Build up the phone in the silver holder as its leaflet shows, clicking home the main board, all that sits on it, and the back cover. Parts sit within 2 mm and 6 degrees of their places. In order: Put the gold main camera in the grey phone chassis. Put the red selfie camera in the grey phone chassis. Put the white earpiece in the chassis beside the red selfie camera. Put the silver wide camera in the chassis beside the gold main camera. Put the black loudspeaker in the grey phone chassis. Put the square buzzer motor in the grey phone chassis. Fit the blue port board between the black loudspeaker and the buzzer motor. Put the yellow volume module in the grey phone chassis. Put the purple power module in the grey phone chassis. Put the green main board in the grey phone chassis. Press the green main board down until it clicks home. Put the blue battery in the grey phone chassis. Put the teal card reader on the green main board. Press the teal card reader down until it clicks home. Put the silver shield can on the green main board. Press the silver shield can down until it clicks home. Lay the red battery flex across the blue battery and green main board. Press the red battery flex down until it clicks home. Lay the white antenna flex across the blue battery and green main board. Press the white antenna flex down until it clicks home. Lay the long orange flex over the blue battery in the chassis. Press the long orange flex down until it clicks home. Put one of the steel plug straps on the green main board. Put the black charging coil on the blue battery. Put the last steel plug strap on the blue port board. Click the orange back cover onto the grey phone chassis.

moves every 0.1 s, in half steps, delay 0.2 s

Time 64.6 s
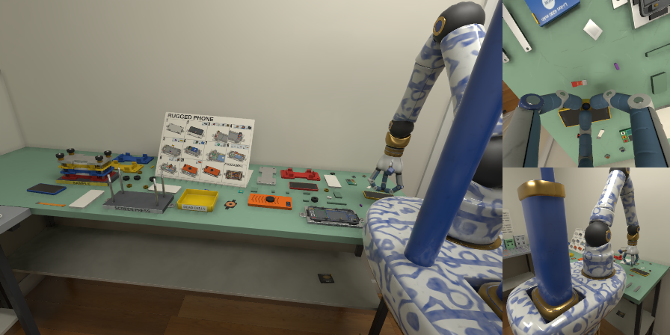C524 R628611459499600500446500584015t500485632i513507632m486506632e622477420

R378502474500480500500
R377504472500478500500
R378504474500476500500
R376502474502476502500
R380502473500478502500
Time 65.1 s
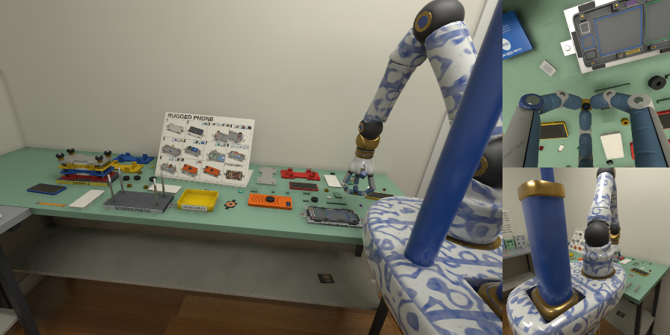C524 R598612452500600500434500575015t500485632i513507632m486506632e606476415

R388504475500480502500
R400510478500484502500m503499498
R420518482500490500500
R449528488500494500500
R473534494500496502500
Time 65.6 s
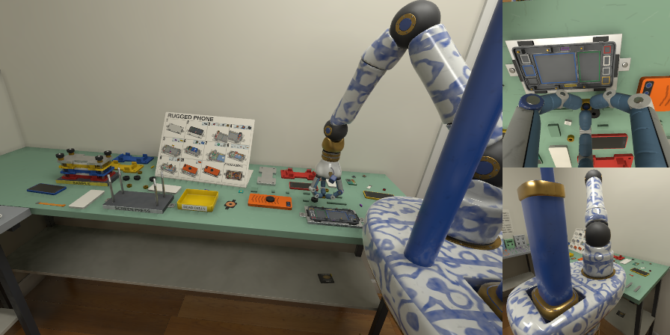C524 R567613445500600500421500561015t500485632i513507632m486507632e590480410

R492524499
hold
R500500500
hold
R500502500
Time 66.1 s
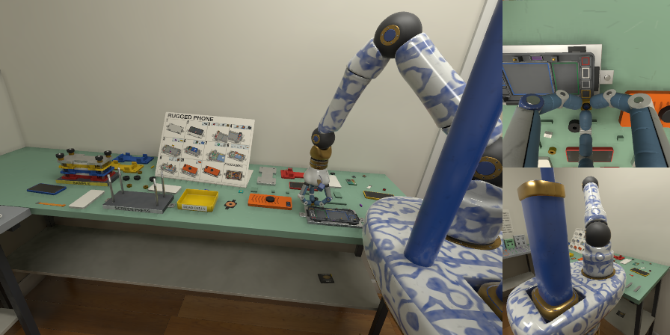C524 R559619443500600500419500558015t500485632i514507633m487507632e584485412

R502512496500506500500
R501520492502510500500
R502516494502508500500
hold
hold
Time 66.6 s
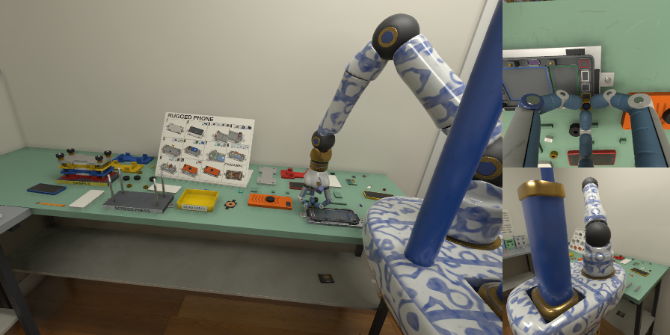C524 R559621442500600501421500561015t500485632i514507633m487507632e582486412

hold
hold
R500502498498500500500
R500504498
R500504500t500501499i497499498m502498498
R500504500
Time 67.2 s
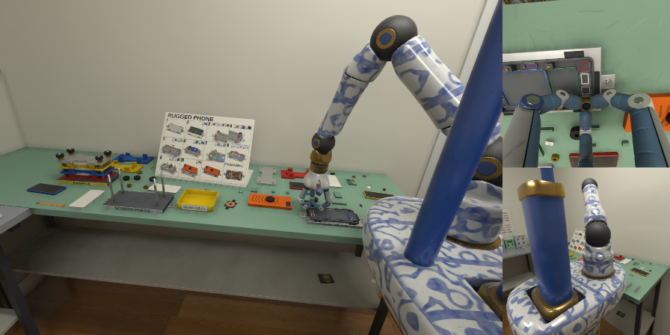C524 R559622442500600501422500562015t500485632i514507633m487507632e582487412

R500506500
hold
R500498500
hold
hold
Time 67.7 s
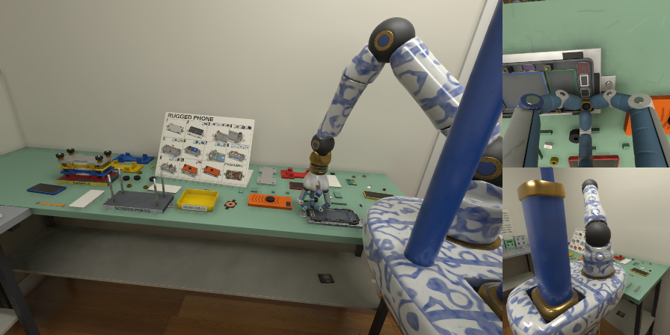C524 R559624442500600500422500562015t500485632i513507632m486507632e581488413

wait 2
R502500500
hold
R502502500
hold
R502504500
hold
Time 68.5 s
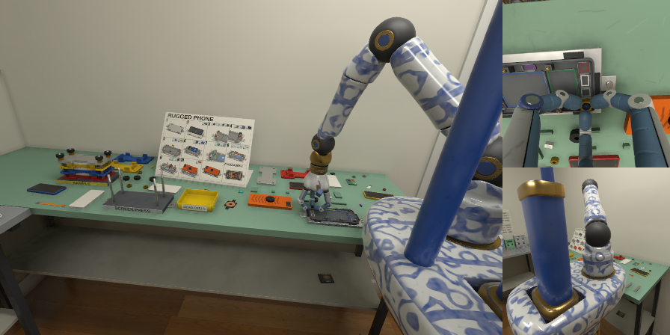C524 R560623442500600500422500562015t500485631i513507632m486506632e582487413

Ri497498498
R500500500t500501500m502499499
hold
hold
hold
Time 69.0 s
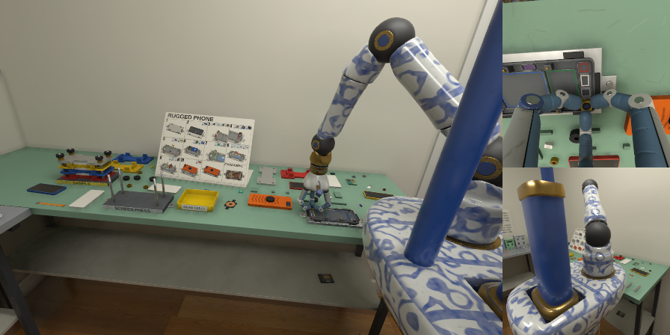C524 R560624442500600500422500562015t500485632i514507632m486507631e581488413

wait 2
R502500500i498499499m501499500
Rt500501500i499500500m501500500
Rt500499500i501500500m499500500
Rt500498500i502501500m498501500
Rt500497500i502501500m497501500
Ri502501500m498501500
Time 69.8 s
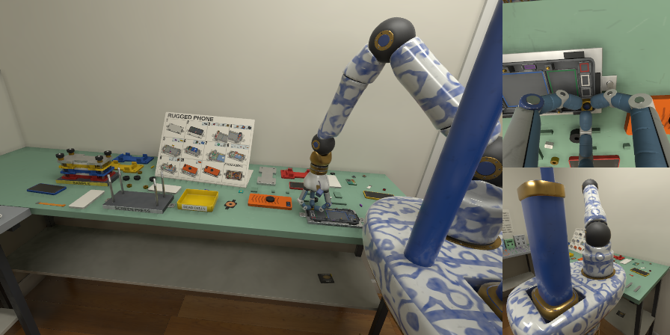C524 R560624442500600500422500562016t500485632i514507633m486507631e582488413

Rt500498501i501501500m499501501
Ri501501500m499501501
Rm499501501
Ri500501500
Rm500501500
Rm500501500
hold
R500488500500502500500t500501499i499499499m501499499
R502466500t500503498i496498498m504498498
R519450509500504500500t500501500i499499500m501500500
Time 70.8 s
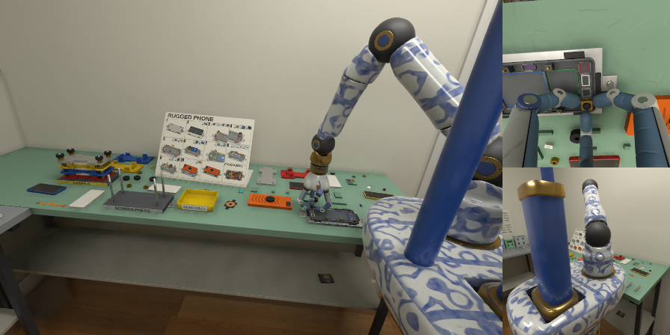C524 R560624442500600500422500562022t500481633i516509633m484510633e582488413

R548450524500508500500t500502500i497498499m503499499
R575462540498512500500t500500501i501501501m499500501
R594482551498514498500i501501501m499500501
R605494556500516498500
R607500558500518500500
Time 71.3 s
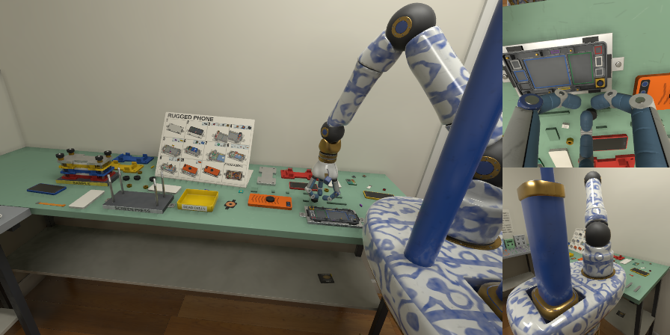C524 R569613447500600500426500567017t500483632i514508632m486508631e591480411

R609500558500520500500
R609500558500520498500
R607500556500522498500
R607500556500522498500
R609500558502522500500
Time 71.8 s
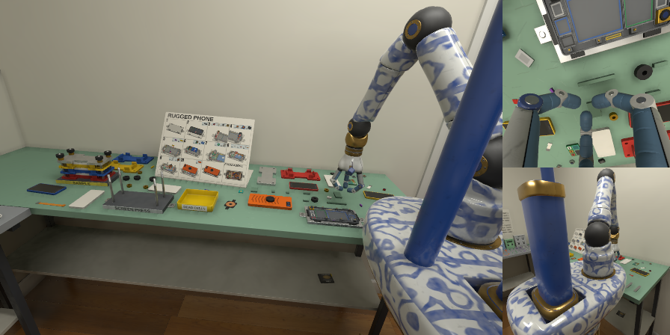C524 R597613462500600500438500578019t500483632i515509633m485509632e606480421

R607500558502522500500
R607500556500520498500e541522531
R607498558500520498500
R605500556502518498500
R603502554502516500500
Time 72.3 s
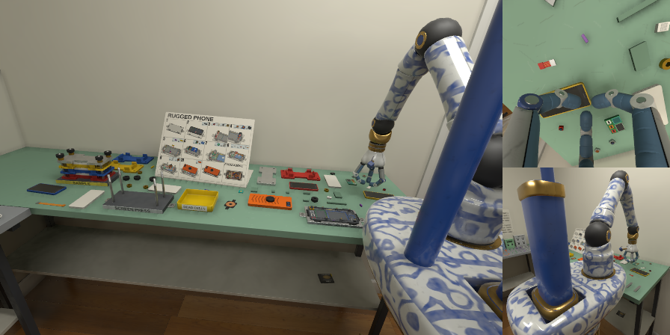C524 R626613478500600499455501589019t500483632i515509633m485509632e620485430

R590510547500514500500
R573522538500512500500
R550534526502508498500
R525542514
R506536506
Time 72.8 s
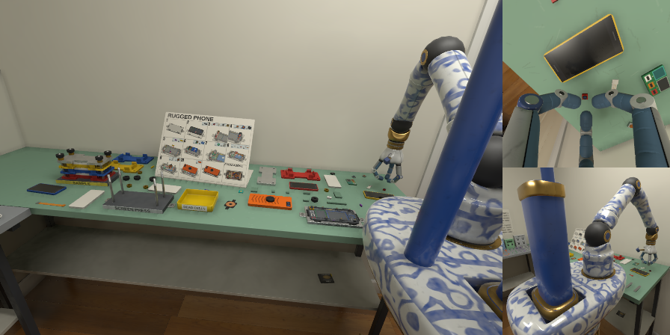C524 R650615491499600499468501595019t500483632i515509633m485509632e632494438

R500518500
hold
hold
hold
R498502500
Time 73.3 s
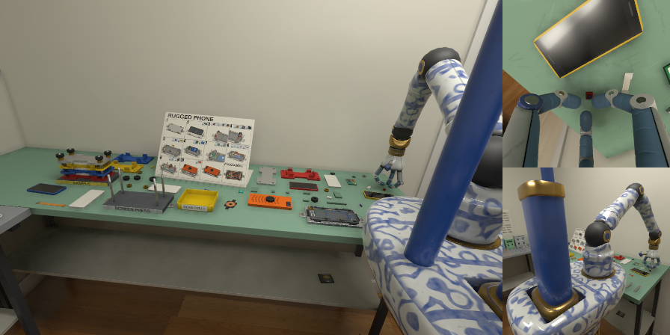C524 R654622493500600500469500595019t500483632i515509633m485509632e634499442

R496506500500498500500
R494508500500496502500
R492508501500494502500
R494508500
R496510500502496500500
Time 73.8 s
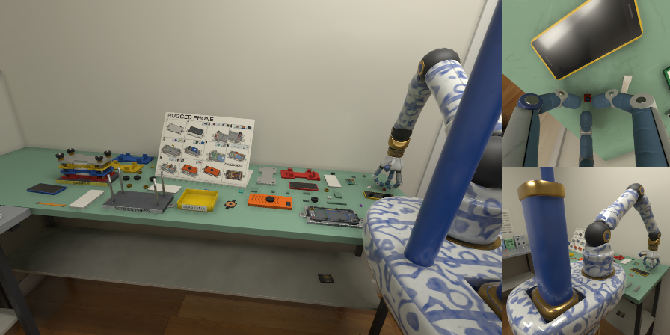C524 R653623493500600500467500595019t500483632i515509633m485509632e634499442

R498510500
R500510498500500500500
R500510500
R500510500
R500510500
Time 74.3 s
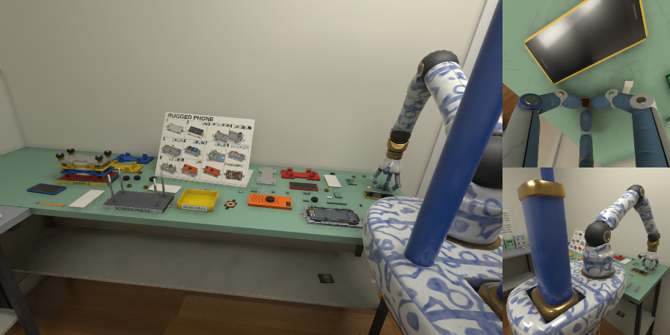C524 R652626493500600500465500594019t500483632i515509633m485509632e635501443

R500510500
R500510500
R500510500
R500500500
Rt500499501
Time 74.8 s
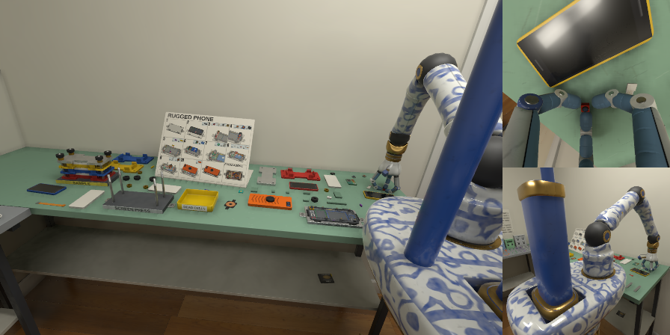C524 R652628493500600500466500594018t500483632i515509632m485508632e635503444

hold
hold
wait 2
R504496500
R504494500t500502500i498499500m502499500
Rt500505500i496497500m504498500
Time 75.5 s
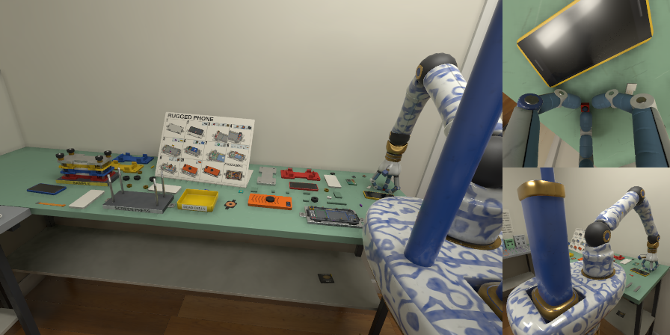C524 R652628493500600500466500594019t500483632i515509632m485509632e635503444

R502498500t500505500m504498500
Rt500505500i496497500m504498500
Rt500502500i499500500m504498500
Rt500501498i497499498m502499498
Rt500502498i496498497m503498497
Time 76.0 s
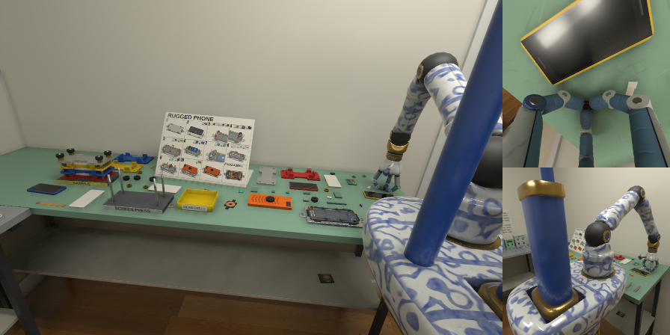C524 R653627493500600500466500594011t500487633i512507633m488507633e635502444

hold
hold
R500482500
R496460498500498500500
R485440489500496500500
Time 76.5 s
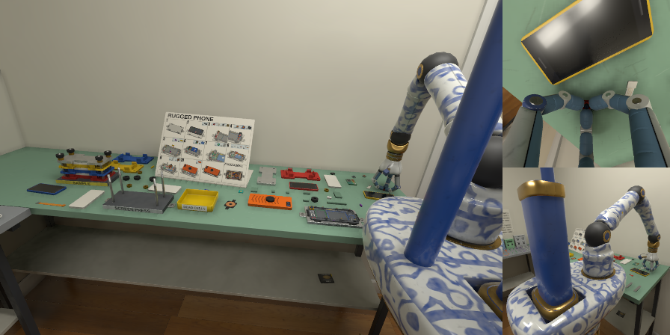C524 R653627493500600500466500594010t500488632i511507632m489506632e635502444

R468434476500492500500
R439450459500488500500
R413474443498486500500
R403490435498486500500
R400496434498484500500
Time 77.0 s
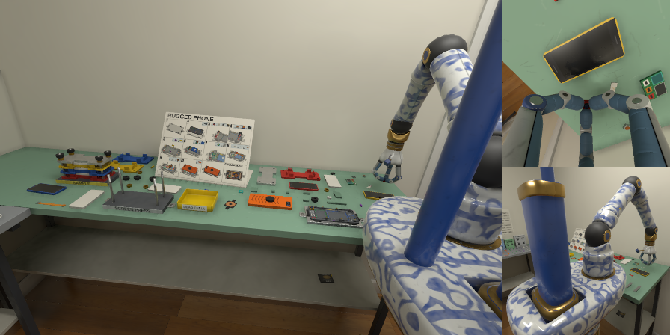C524 R646614488500600501460499592010t500488632i511507632m489506632e631490435

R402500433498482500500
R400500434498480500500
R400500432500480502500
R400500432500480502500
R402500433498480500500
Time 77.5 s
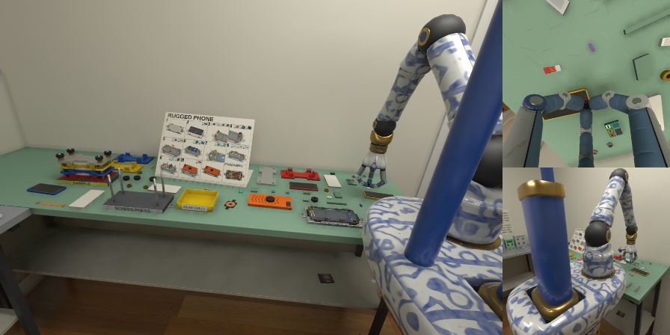C524 R620613471500600500447500585010t500488633i511507632m489506632e618481426

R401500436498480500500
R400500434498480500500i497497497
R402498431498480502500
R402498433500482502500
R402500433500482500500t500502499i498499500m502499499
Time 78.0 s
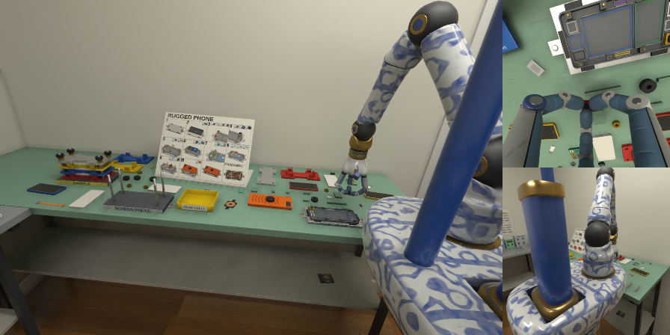C524 R593613452501600500432500573010t500488633i511506632m489506632e604478416

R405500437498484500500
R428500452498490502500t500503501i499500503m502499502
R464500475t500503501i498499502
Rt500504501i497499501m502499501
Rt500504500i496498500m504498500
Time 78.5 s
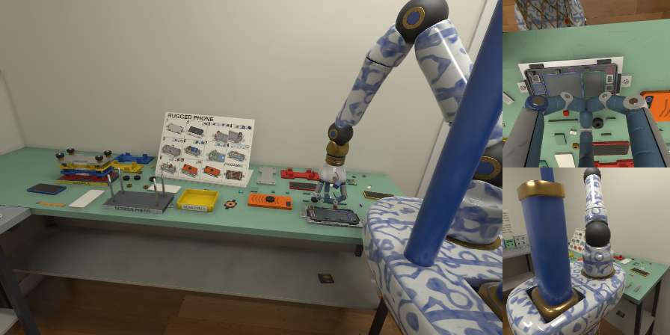C524 R569613436500600500422500563002t500491631i508504631m492504631e591477406

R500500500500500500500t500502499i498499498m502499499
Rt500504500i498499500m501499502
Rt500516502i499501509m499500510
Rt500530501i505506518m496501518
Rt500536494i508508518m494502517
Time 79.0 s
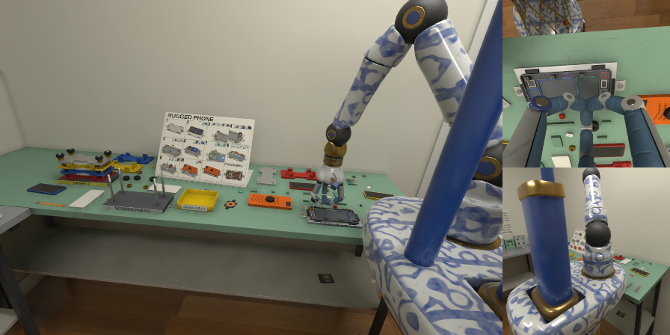C524 R568613435500600500422500562000t500493634i507504634m493505634e591477406

Rt500530490i502502510m491502510
Rt500515492i499500504m500499502
Rt500505497i499500501m504497500
Rt500499500i498499499m506496498
Rt500489507i496496490m508495489
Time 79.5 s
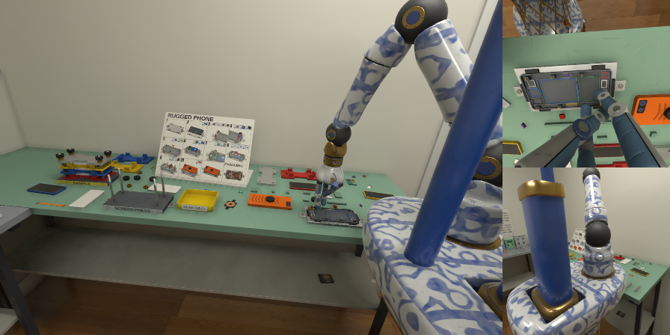C524 R568613435500600500422500562031t500531632i514513655m483509655e591477406

Rt500475515i498495473m505498472
Rt500473513i505499458m494504460
Rt500482508i509502464m489507467
Rt500485508i503503480
Rt500490504i502502492
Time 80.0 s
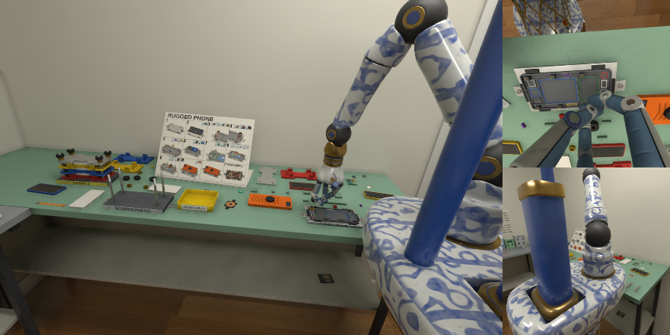C524 R568613435500600500422500562014t500520637i512506631m489502632e591477406

Rm498502497
Ri501501498m499501499
R504484506500498500500
R511466513500492500500
R529470534500478500500
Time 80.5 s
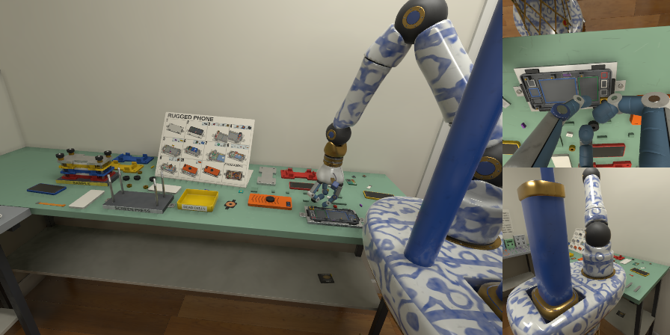C524 R568613435500600500422500562009t500500647i516509609m484509608e591477406

R547492558500462500500
R552516568500456498500
R549530562500458498500
R533536541500470500500
R518540523500482500500
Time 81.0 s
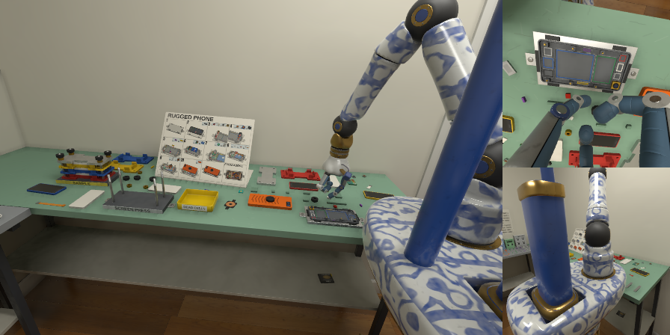C524 R576609446500600500409500542009t500500647i516509609m484509608e599476411

R507530508
R502512502
hold
hold
R500500500
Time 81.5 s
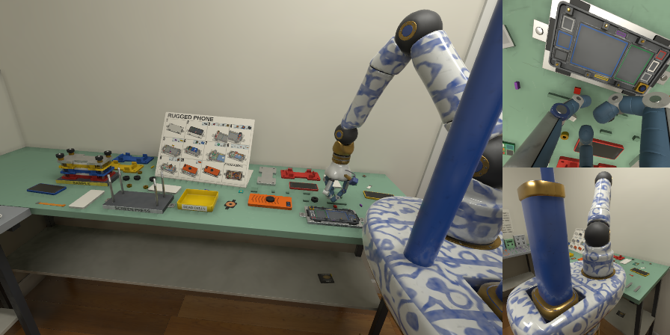C524 R581617452500600500404500527009t500500647i516509609m484509608e600482420

R500504500500498500500
R502508500500494500500
R500510502500494500500
R500510502500494500500
R500510500
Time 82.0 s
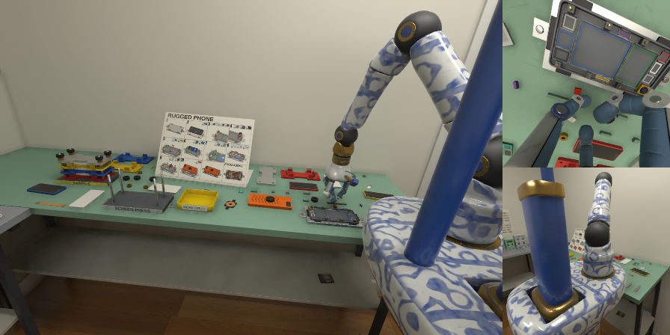C524 R581618452500600500403500525009t500500647i516509609m484509608e600482421

R500510500
R500510500
R500510500
R502510500
R502510500
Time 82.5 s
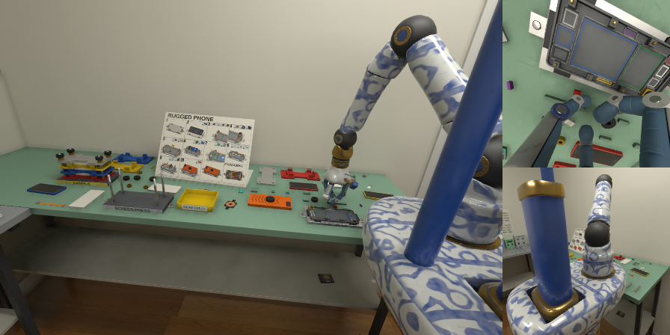C524 R581621452500600500403500523009t500500647i516509609m484509608e599484423

R500506500
hold
hold
R510500499
R518500501
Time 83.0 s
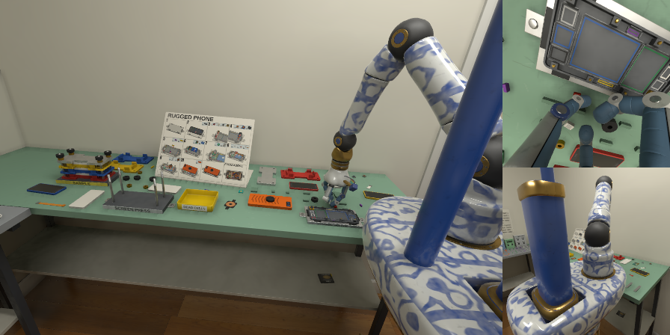C524 R581623452500600500403500523009t500500647i516509609m484509608e599486424

R522500500
R522500500
R522500500
R522500500500498500500
R522500500
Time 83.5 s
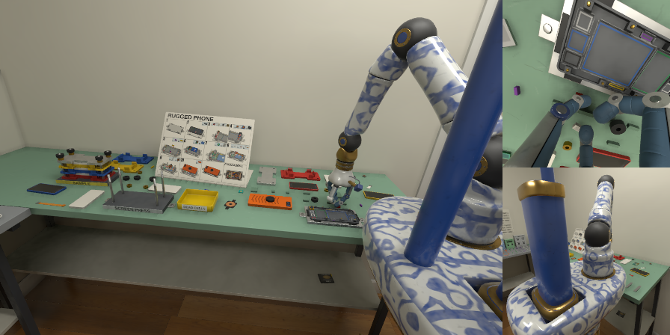C524 R586623452500600500403500523009t500500647i516509609m484509608e601485425

R522498500
R522498502
R522500500
R522500500
R522500500
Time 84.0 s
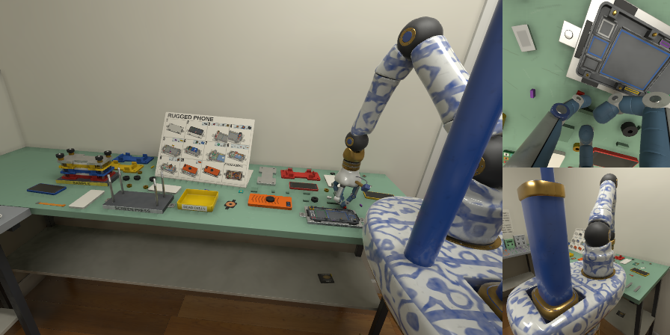C524 R592623453500600500402500522009t500500647i516509609m484509608e605484426

R522500500
R520498500
R510492501
R500486500
R498474498
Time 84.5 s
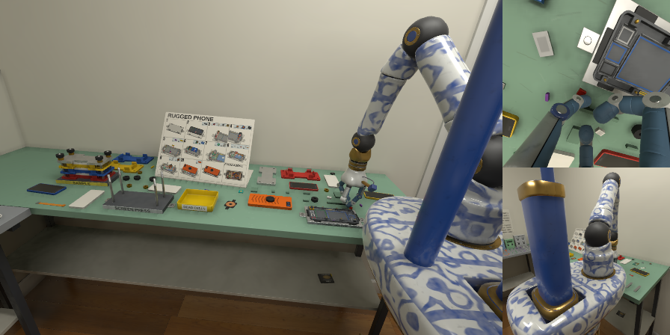C524 R597623453500600500402500522009t500500647i516509609m484509608e609484427

R500466498
R500476500
hold
hold
hold
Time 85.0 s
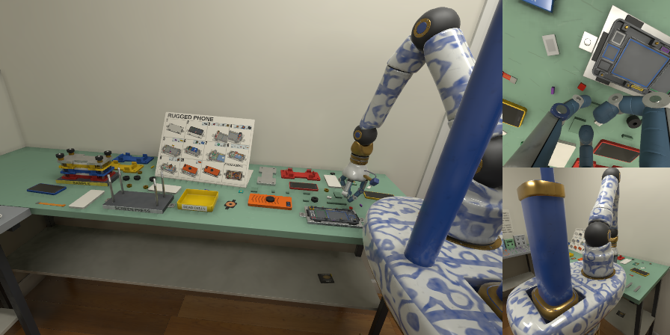C524 R597617453500600500402500522009t500500647i516509609m484509608e611480422

R502488500
R502480500
R500484500
hold
hold
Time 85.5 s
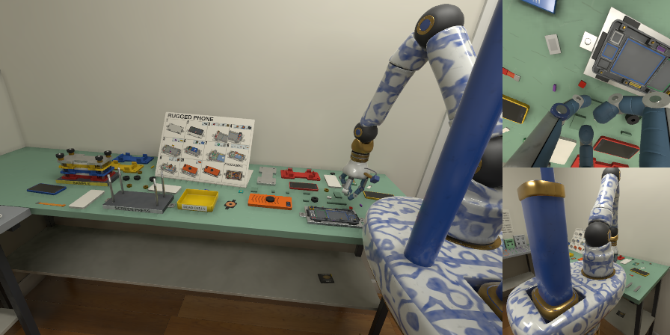C524 R597614453500600500402500522009t500500647i516509609m484509608e612478421

hold
hold
Rt500488504i503502511m497502511
Rt500464508i518510531m483510531
Rt500443505i540523537m460523537
Rt500439497i548527524m452528524
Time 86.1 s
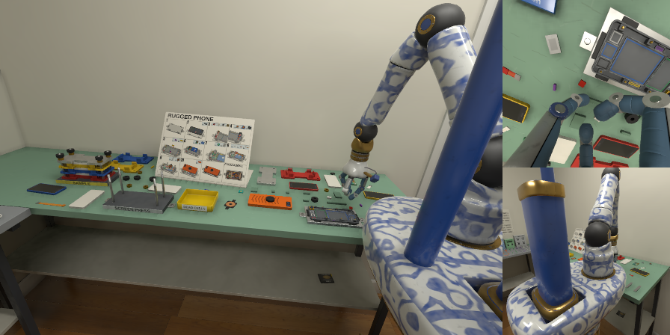C524 R597614453500600500402500522017t500492650i518511616m482510616e612478420

Rt500459494i533519508m467519508
Rt500478495
Rt500489496i507504499m493504499
Ri504503499m495503499
Rt500500498i499500499m501499499
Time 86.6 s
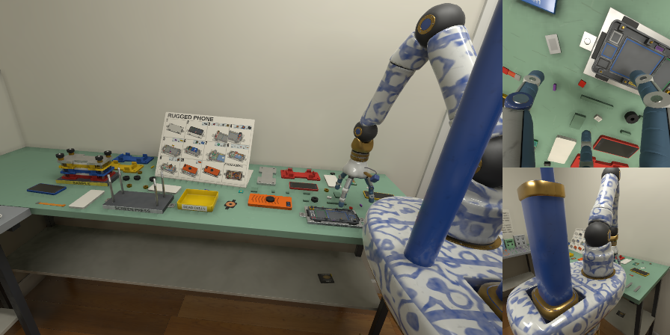C524 R597614453500600500402500522139t500423649i567539648m433539648e612478420

Rt500507499i492496499m508495499
Rt500513500i491494500m510495500
Rt500511500i491494500m509495500
Rt500508500i491494500m510494500
Rt500505500i491495500m510494500
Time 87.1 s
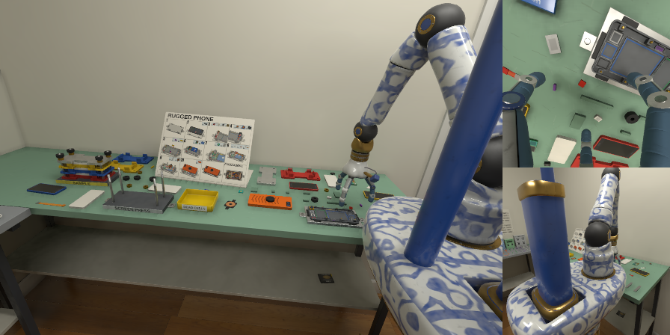C524 R597614453500600500402500522126t500430647i561535647m439535647e612478420

Rt500504500i491495500m509494500
Rt500506500i490495500m510494500
Rt500507500i490495500m510494500
Rt500508500i490494500m510494500
Rt500508500i490494497m510494495
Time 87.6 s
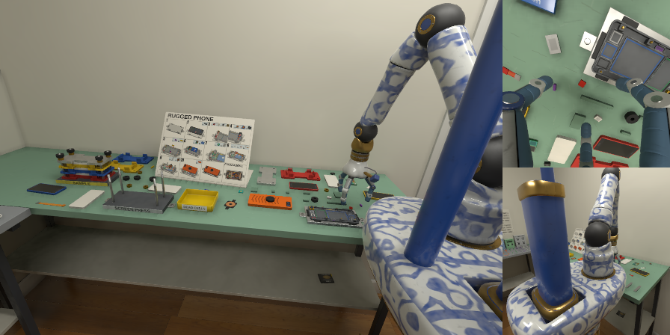C524 R597614453500600500402500522096t500439647i547527647m454526647e612478420

Rt500509500i490494492m510494491
Rt500508500i490494489m511494487
Rt500510497i490494489m510495490
Rt500511492i490494493m509495495
Rt500512489i491495497m509495499
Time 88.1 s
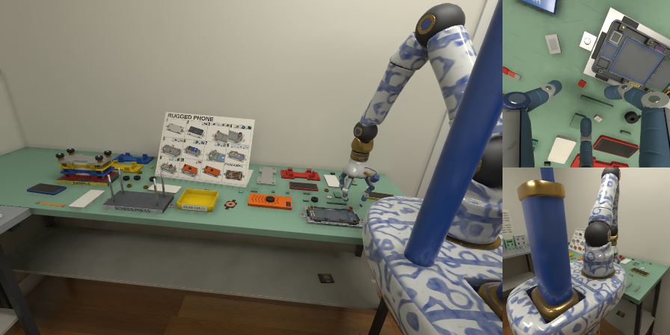C524 R597614453500600500402500522061t500453647i530518638m471516636e612478420

Rt500512489i492495499m509495499
Rt500510493m505497499
Rt500507497i495497500m504498500
Rt500505499
Rt500505500
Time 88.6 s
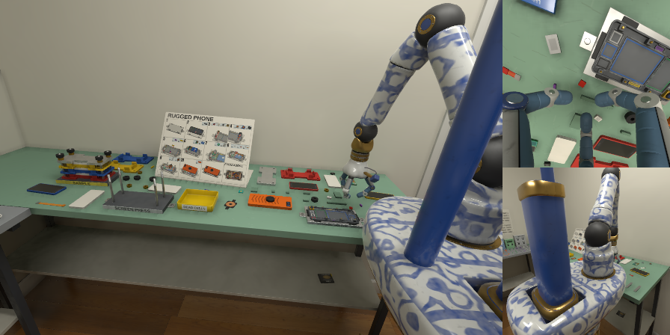C524 R597614453500600500402500522031t500472633i519510633m482510632e612478420

Rt500505500
Rt500506500
Rt500501500i498499499m502499499
Rt500502499i496498498m504497498
Rt500501500i499500500m501499500
